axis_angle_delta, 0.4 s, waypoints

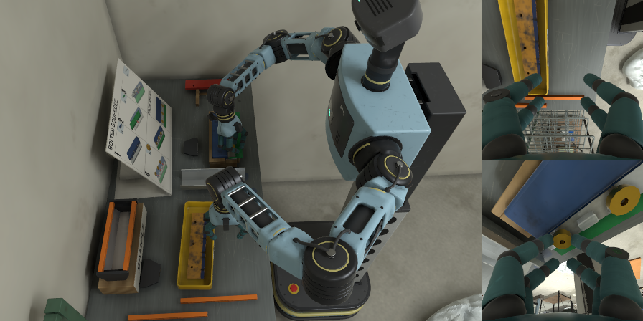R 390 -162 67, -20 16 -97, -63 -78 0, 19, tips 19 -18 129, 19 17 129, -19 13 128, -19 -12 128. L 424 217 175, 0 0 -100, -100 -1 0, 54, tips 19 35 131, 19 -35 131, -19 -35 130, -19 34 131. Base. Camera 412 704 1125, -3 -61 -80, -100 4 1

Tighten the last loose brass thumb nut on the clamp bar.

right position: 0.0 0.0 0.0; gripper: 0.3; thumb: 0.0 2.0 -0.7; index: 0.0 -2.8 -1.3; middle: 0.0 -2.2 -1.0; ring: 0.0 2.2 -1.0
left position: 0.0 0.0 0.0; thumb: 0.0 0.0 0.0; index: 0.0 0.1 0.1; middle: 0.0 0.0 0.0; ring: 0.0 0.0 0.0
base: 0.0 0.0 0.0
